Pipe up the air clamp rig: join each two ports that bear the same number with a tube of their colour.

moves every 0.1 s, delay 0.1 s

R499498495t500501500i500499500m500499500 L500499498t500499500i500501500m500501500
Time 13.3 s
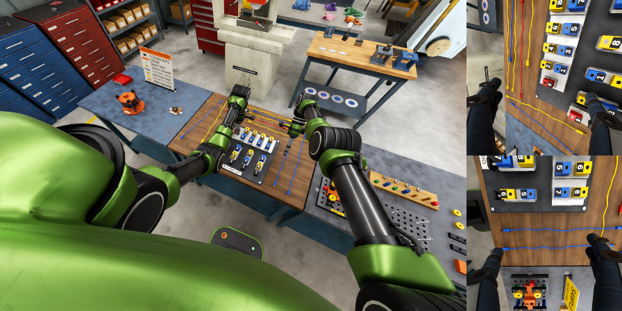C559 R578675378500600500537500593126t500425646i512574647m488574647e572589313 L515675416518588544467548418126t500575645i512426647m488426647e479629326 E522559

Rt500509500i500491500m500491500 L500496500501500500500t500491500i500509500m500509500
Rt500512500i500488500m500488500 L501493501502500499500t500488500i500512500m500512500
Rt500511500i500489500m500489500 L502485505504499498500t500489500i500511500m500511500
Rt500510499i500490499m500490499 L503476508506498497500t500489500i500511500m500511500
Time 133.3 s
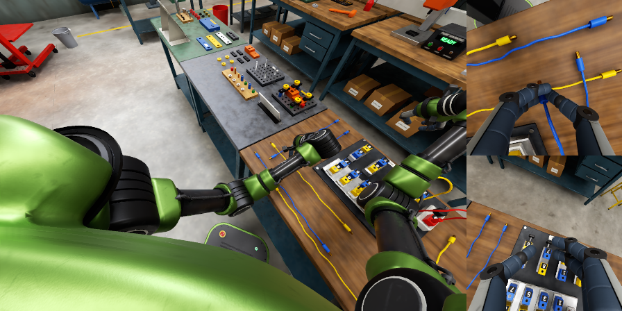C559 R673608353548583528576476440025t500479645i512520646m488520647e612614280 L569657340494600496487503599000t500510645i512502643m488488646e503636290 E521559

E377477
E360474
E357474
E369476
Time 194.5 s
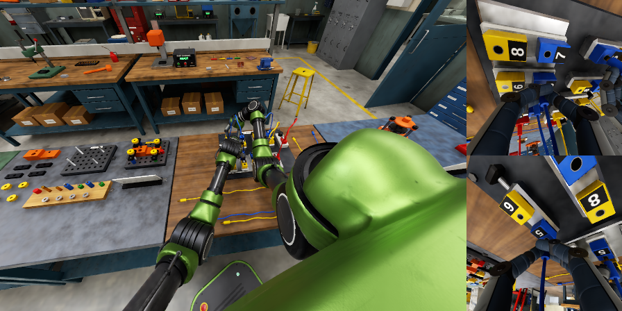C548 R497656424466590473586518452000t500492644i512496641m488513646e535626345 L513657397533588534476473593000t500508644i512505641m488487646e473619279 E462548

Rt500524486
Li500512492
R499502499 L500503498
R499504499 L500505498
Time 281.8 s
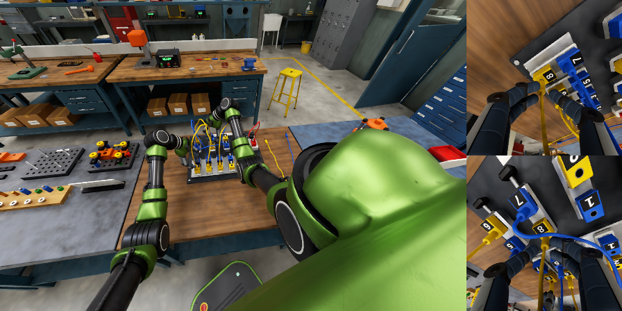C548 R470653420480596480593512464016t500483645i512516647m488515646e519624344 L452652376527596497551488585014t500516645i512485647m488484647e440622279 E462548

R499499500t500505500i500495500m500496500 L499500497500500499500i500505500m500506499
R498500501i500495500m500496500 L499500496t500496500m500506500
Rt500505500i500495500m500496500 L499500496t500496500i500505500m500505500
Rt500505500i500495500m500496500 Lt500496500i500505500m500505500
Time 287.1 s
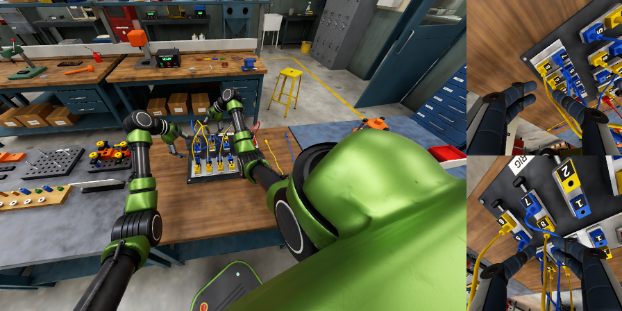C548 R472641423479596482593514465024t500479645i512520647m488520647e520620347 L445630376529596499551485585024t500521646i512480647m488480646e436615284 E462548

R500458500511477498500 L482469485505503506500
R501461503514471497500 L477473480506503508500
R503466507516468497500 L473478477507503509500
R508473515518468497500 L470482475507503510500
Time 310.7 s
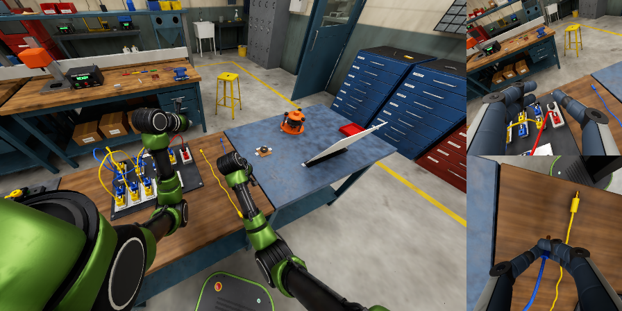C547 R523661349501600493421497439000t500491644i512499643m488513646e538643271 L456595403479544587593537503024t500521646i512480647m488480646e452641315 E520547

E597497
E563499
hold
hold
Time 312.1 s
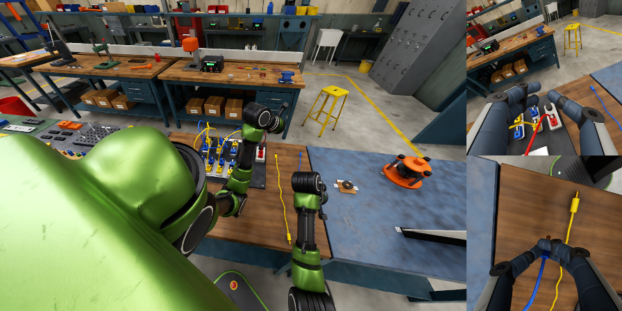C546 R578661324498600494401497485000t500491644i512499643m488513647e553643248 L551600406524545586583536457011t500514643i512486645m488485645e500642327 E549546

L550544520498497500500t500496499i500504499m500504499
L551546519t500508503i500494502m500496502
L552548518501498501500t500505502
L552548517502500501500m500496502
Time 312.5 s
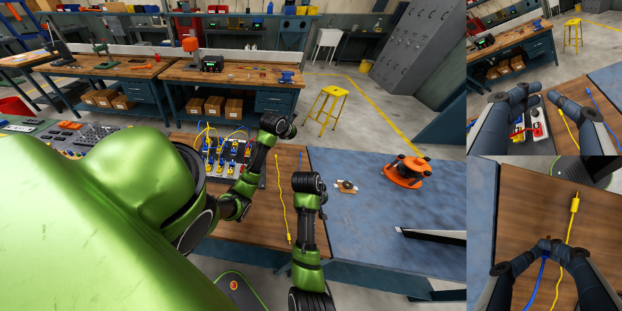C546 R578661324498600494401497485000t500491644i512499643m488513647e553643247 L567615413522548585584535459011t500514644i512486645m488486645e504643323 E549546

L552549517503501501500
L552549518503502501500
L551549518503502501500
L551548517503504501500
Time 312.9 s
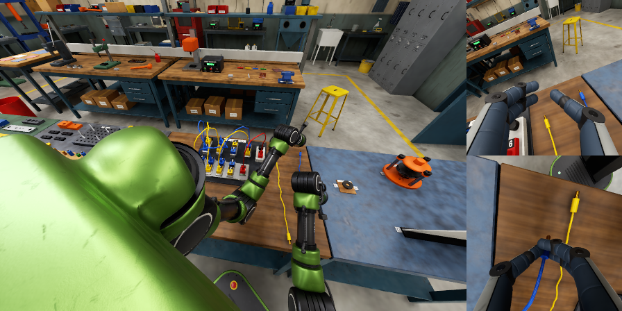C546 R578661324498600494401497485000t500491644i512499643m488513646e553643248 L582629419521546586584537460017t500518646i512483646m488483647e508642321 E549546

L550549517503504500500
L548549515502505499500
L545550514501504499500
Rm500482492 L538548511500504499500
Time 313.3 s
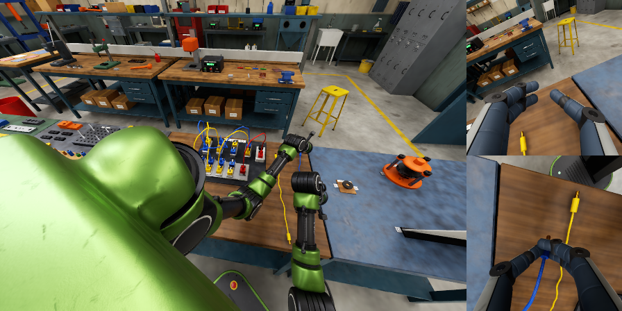C546 R578661324498600494401497485000t500491644i512499643m488513647e552643247 L600648425524544587582539457017t500518646i512483646m488483647e514638323 E549546

L530545508500503499500
L519540505
L511534502
L505526500
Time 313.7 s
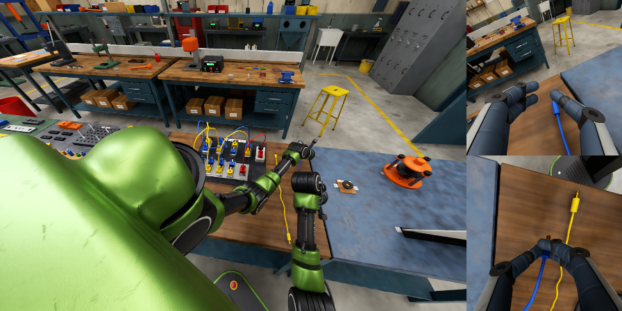C546 R578661324498600494401497485000t500491644i512499643m488513647e552643247 L610663428527544586581538455017t500518646i512483646m488483647e519633326 E549546

L502517499
L500509498
hold
hold
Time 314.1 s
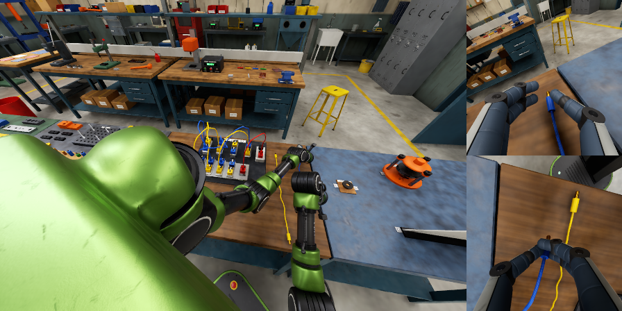C546 R578661324498600494401497485000t500491644i512499643m488513647e552643247 L611669429528543586581538455017t500518646i512483646m488483647e520631327 E549546

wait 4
L501497498
L502497498
hold
hold
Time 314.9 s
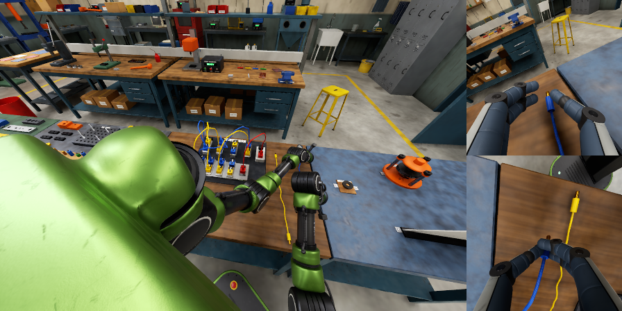C546 R578661324498600494401497485000t500491644i512499643m488513647e552643247 L611669429528544586581538455017t500518646i512483646m488483647e520631327 E549546

hold
L500502498t500499500i500501500m500501500
L499506497500501500500
L499511496
L499515496499502500500
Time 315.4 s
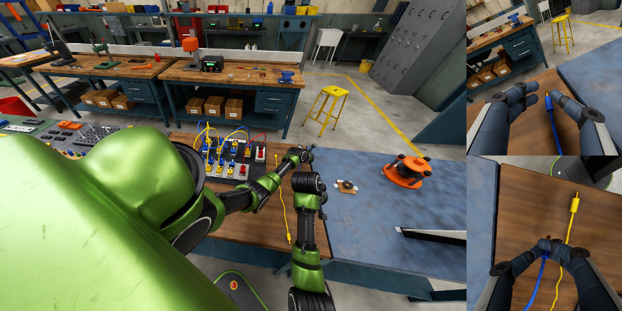C546 R578661324498600494401497485000t500491644i512499643m488513647e552643247 L611669428528543586580538455016t500517646i512484646m488484647e521631327 E549546

L500515497
L500513498
L500511498
L500509498
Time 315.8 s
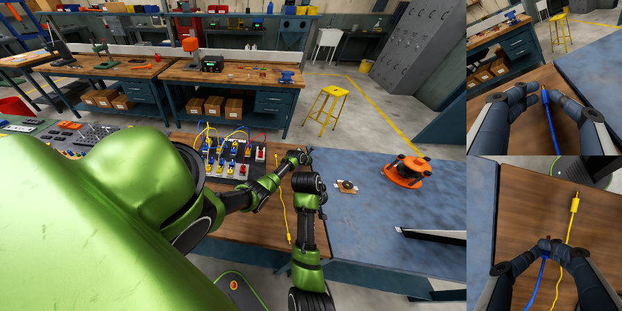C546 R578661324498600494401497485000t500491644i512499643m488513647e552643247 L611675428529544585580538453015t500517646i512484646m488484647e521631327 E549546

L500507498
L500505499
Lt500501500
L499504499500500500500
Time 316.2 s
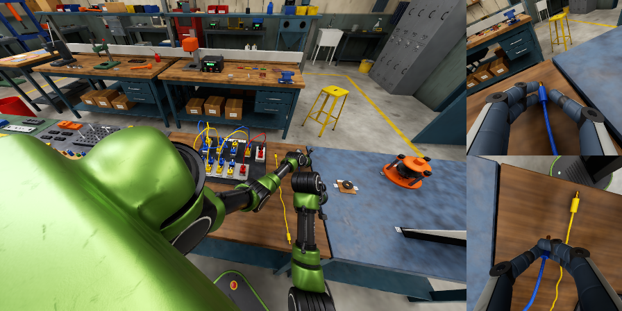C546 R578661324498600494401497485000t500491644i512499643m488513647e552643247 L612677428529544585580538453015t500516645i512484646m488484647e521630328 E549546

hold
L498503499t500503501
hold
Lt500504501
Lt500498501i500504500m500505500
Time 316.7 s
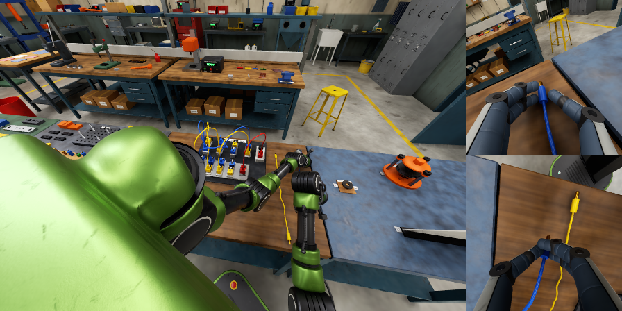C546 R578661324498600494401497485000t500491644i512499643m488513647e553643248 L612677428530543585580537453014t500515645i512484646m488484647e521630328 E549546

L498504498t500497501
L498505499i500505500m500506500
Li500505500m500501499
L498504499t500502500i500505500m500501499
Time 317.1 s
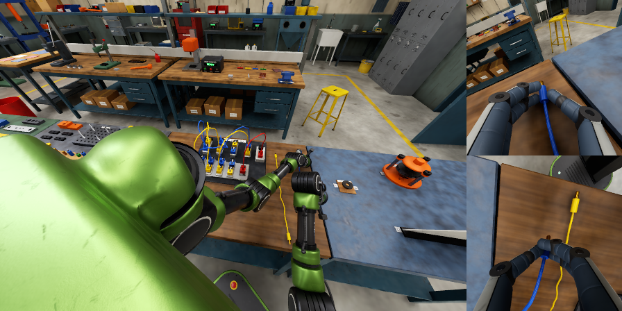C546 R578661324498600494401497485000t500491644i512499643m488513647e553643248 L612677428530543585580537453009t500513645i512487646m488487647e521630328 E549546

Li500505500
Li500505500
Lt500496499i500503499m500505499
L498501498t500484493i500512494m500515494
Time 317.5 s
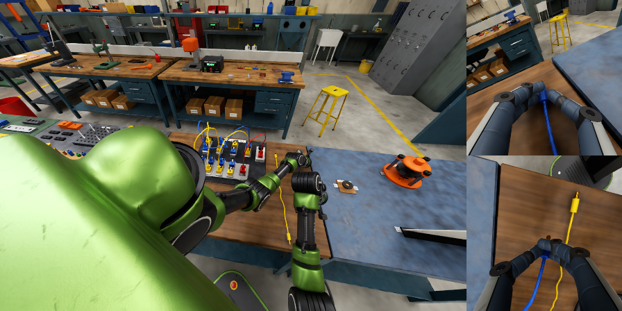C546 R578661324498600494401497485000t500491644i512499643m488513647e553643248 L612677428530543585580537453006t500513645i512493647m488486647e521630328 E549546

L498496498t500473484i500519488m500523488
L499486498t500472482i500520488m500527486
L499473499t500475485m500529485
L500465499t500482491i500510495m500527487
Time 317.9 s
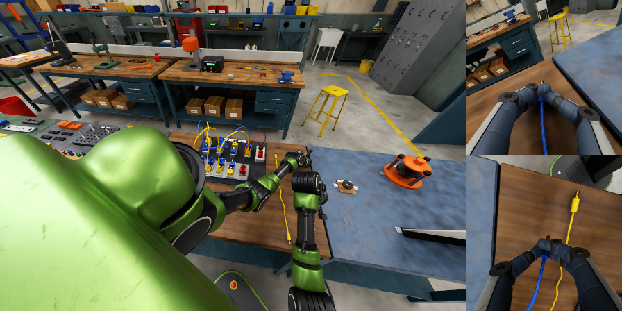C546 R578661324498600494401497485000t500491644i512499643m488513647e552643247 L611677428529544585580537453000t500506641i512502642m488486647e521631328 E549546

L499469498t500488495i500506497m500523489
L499479498t500494498i500501499m500518492
L499489498i500501500
L499495499i500502499
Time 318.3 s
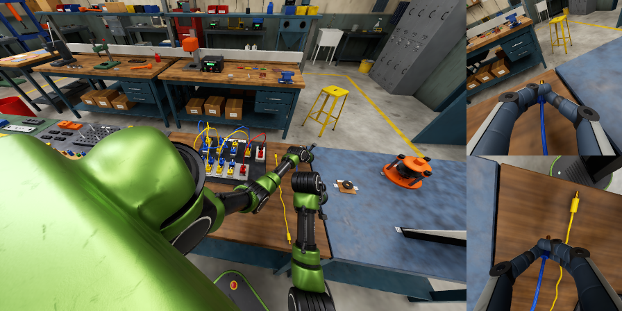C546 R578661324498600494401497485000t500491644i512499643m488513647e552643248 L611667428530544585580537453000t500507643i512502642m488486647e520632327 E549546

hold
hold
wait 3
R501499498
hold
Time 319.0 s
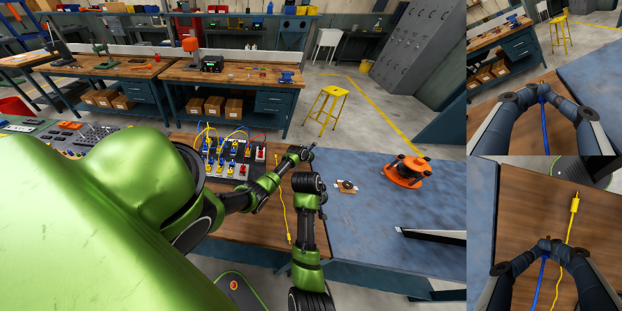C546 R578661324498600494401497485000t500491644i512499643m488513647e552643247 L611666428529544585580538453000t500508643i512501643m488486647e520632327 E549546

hold
hold
B499501500
B495505496
B486514489
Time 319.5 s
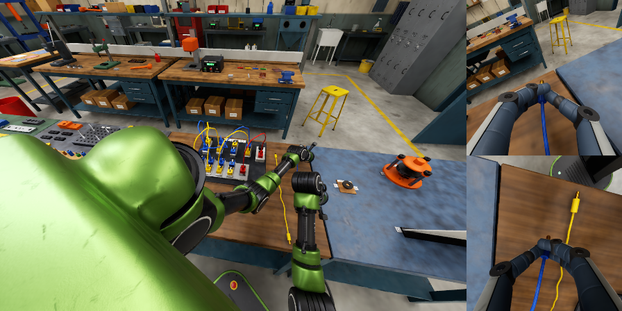C546 R578661323498600494401497485000t500491644i512499643m488513647e552643247 L611666428529544585580538453000t500508643i512501643m488486647e520632327 E549546

B476525482
B467534476
B460540472
B457544469
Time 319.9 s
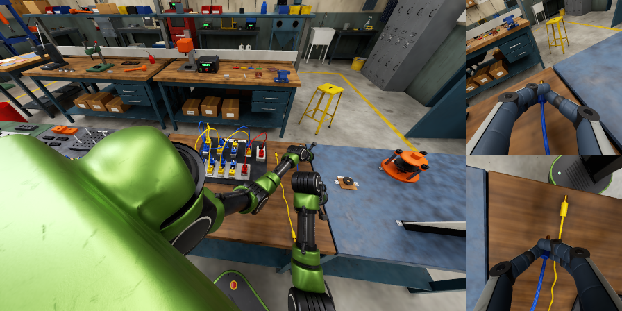C546 R577661323498600494401497485000t500491644i512499643m488513647e550643247 L610667428529544585580538453000t500508643i512501643m488486647e517633326 E549546

B457545468
B460543469
B464537473
Lt500493498m500519492 B471529478
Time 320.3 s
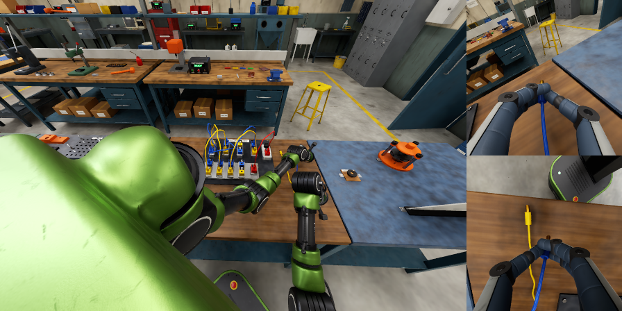C546 R578661324498600494401497485000t500491644i512499643m488513647e553643248 L612666428529544585580537453000t500508643i512501643m488486647e521632327 E549546

B480520485
B490510492
hold
Lt500490496i500503499
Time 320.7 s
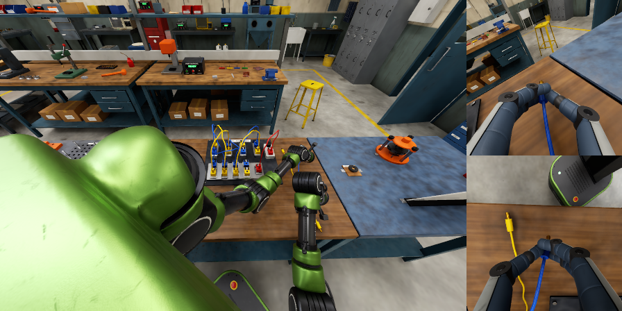C546 R579661323498600494401497485000t500491644i512499643m488513647e554643247 L612666428530544585580537453000t500509644i512501643m488487647e522632327 E549546

hold
hold
hold
hold
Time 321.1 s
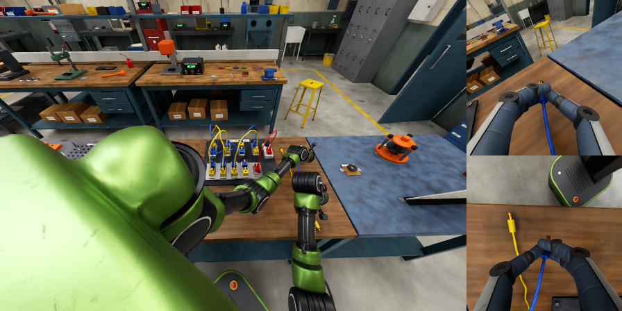C546 R578661323498600494401497485000t500491644i512499643m488513647e552643247 L611667428529544585580538453000t500509644i512502643m488487647e519632327 E549546

hold
hold
hold
hold
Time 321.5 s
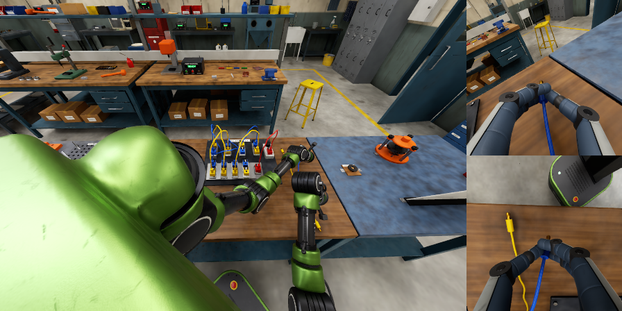C546 R578661323498600494401497485000t500491644i512499643m488513647e553643247 L611666428529544585580537453000t500509644i512502643m488487647e520632327 E549546

hold
hold
R496495503502498501500 L496490500497498501500
R492491508504496502500 L491480503493495503500
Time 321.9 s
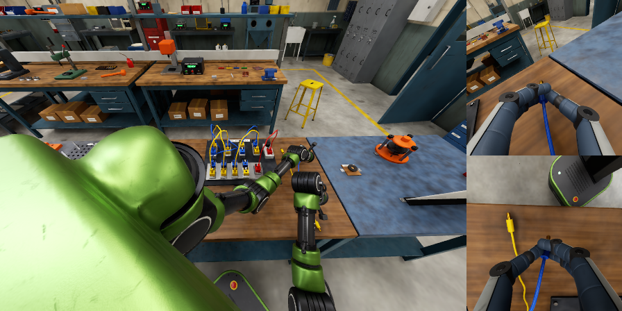C546 R578661323498600494401497485000t500491644i512499643m488513647e553643247 L611666428529544585580538453000t500509644i512502643m488487647e520632327 E549546

R485483518507492504500 L480464507486490505500
R479477526510488505500 L468451511481484506500
R473470533512485505500 L455442514477480506500t500489496i500504498m500520491
R469467538514484504500 L445439516475478504500t500486493i500507496m500522489
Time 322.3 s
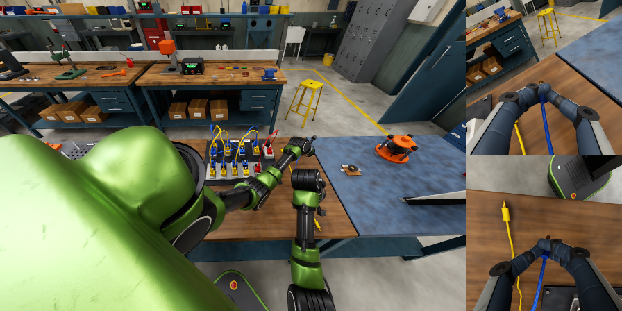C546 R574657329495600499403495478000t500491644i512499643m488513647e552642250 L606658430520556581582535455000t500509644i512502643m488487647e521629330 E549546

R465465541514484503500 L438440517473479501500t500483491i500509495m500524487
R462464544514484502500 L434442518473480499500t500480489i500511493m500527485
R460464546514484500500 L430445517472483496500t500478487i500512492m500529483
R458464548515483499500 L427448515472485495500t500475485i500514491m500532481
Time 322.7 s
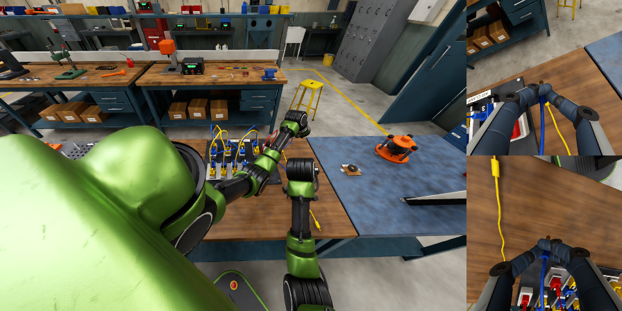C546 R564647341490599511408495462000t500491644i512499643m488513647e549637256 L589642435503575566590527465000t500508644i512503642m488487647e520620340 E549546

R457466549514483498500 L424453512472486493500t500476486
R456468549514483497500t500514493i500495497m500480491 L421459509472487492500
R456472550513484495500t500517491i500493496m500478489 L418468506471487491500
R456476551512484494500t500520489i500490494m500475487 L415476502470487491500
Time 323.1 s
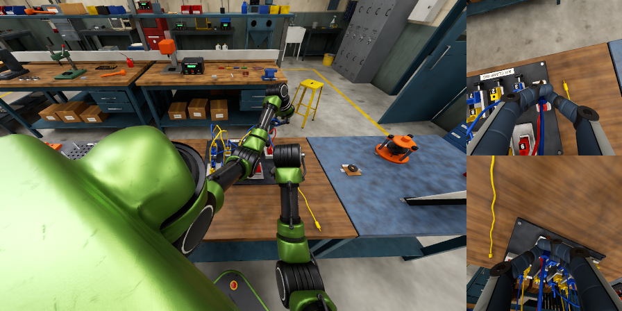C546 R549635359488596526418505443000t500491644i512498643m488513647e544631263 L562624439499593536597510477000t500508643i512505641m488487647e511610354 E549546

R456482552511484495500t500522488i500489494m500472486 L416487496468487490500
R457489553511484496500t500524486i500487492m500470484 L419499490467486490500
R460499551511485500500t500525485i500487492m500469483 L428515483466486490500t500478488i500511493m500530482
R464509548511486504500m500468482 L438529477467487491500t500484492i500507496m500527486
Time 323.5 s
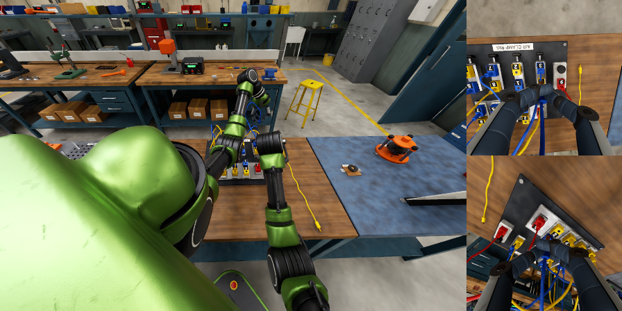C546 R535628377488593535431518430000t500493643i512496642m488513647e538622270 L535619438507600502599493491000t500508643i512505641m488487647e495603363 E549546

R471521540510489507500 L452542475471489492500t500484493i500506497m500526486
R478531532508492508500 L465550476476491493500t500490496i500502499m500522489
R486539520506495507500 L479552482483494495500t500493498i500500499m500519491
R493542511 L488550488490496497500t500492497i500501499
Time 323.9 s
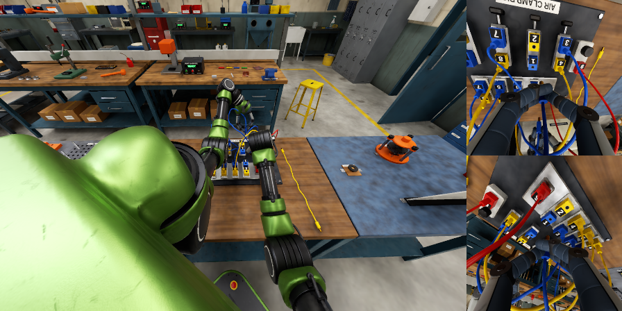C546 R525632391479589542439522424000t500493643i512496641m488513647e537617273 L519629432518595473598484507000t500508644i512504642m488487647e483608363 E549546

R498541503 L494543493
R500535500501499501500t500522487i500489493m500470483 L498536496
R500526498t500516492i500493496m500474486 L499525497
R500517498t500511496i500498499m500478490 L500516498
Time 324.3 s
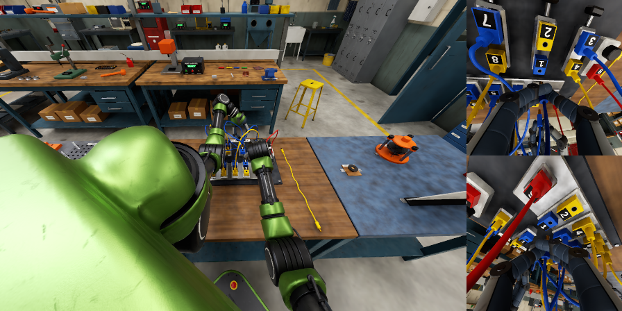C546 R522645395474586544441522422000t500493643i512496641m488513647e537619272 L515645428523590462597481514000t500510645i512503642m488488647e480613360 E549546

R500508498t500507498i500501500m500481491 L500508498
Rt500508497 L500503498
Rt500509496i500499499
hold
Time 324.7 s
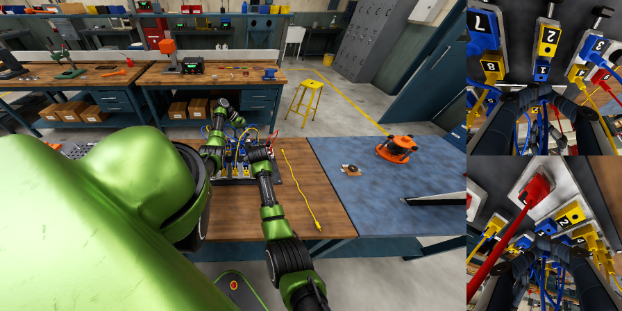C546 R522651395473586544441522422000t500491644i512498642m488513647e537620271 L515651428523590463597481514000t500510645i512503642m488488647e480614360 E549546

hold
L500498498
L501497499
L501496499
hold
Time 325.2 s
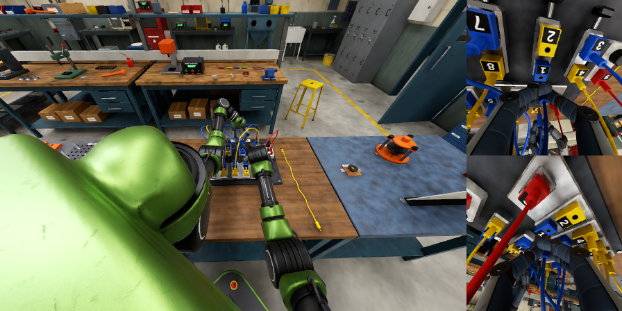C546 R522651395473586544441522422000t500491644i512498642m488513647e537620271 L515651428523590463597481514000t500510645i512503642m488488647e480614360 E549546

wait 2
L500498498
R500500498
R501502498 L500502498
R501506497 L500505498
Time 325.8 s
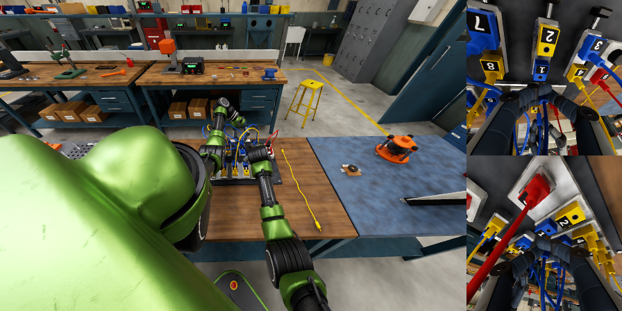C546 R522651395473586544441522422000t500491644i512498642m488513647e537620271 L515651428523590463597481514000t500510645i512503642m488488647e480613360 E549546

R502508497 L501508497
R502509497500501500500 L501509497
R501507498 L501508497
R500505499 L501506497
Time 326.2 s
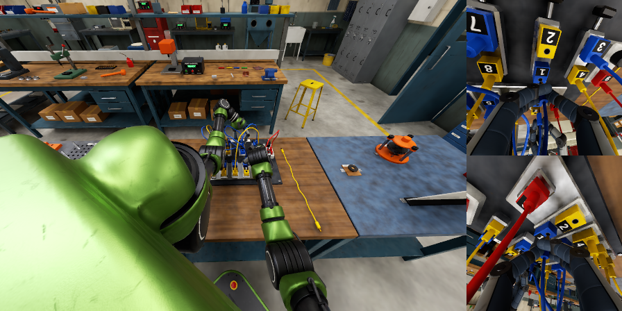C546 R522654395473586544441522422000t500491644i512498642m488513647e538621271 L515653428523590463597481514000t500510645i512503642m488488647e480614360 E549546

R498504500 L501504496
R498503500 L501503496
R498503500 L500502496
R498503500 L500502496
